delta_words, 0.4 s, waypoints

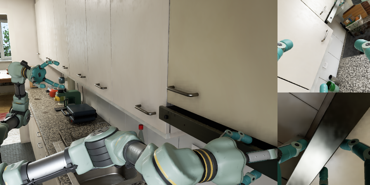R 259 252 503, 88 11 46, 9 -99 5, 67, tips 0 -42 147, 36 20 147, -36 20 147. L -389 197 1148, 89 11 -44, -45 31 -83, 122, tips 0 69 147, 60 -35 147, -60 -35 147. Camera 1747, 0 22 98, 100 0 0

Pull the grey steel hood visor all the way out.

R near 1 tipaway 0 close 58t500529491i465481484m535480484 L right 72 up 1 near 79 tipnear 9 ccw 2 tipleft 9 close 26t500491500i486509500m514508500
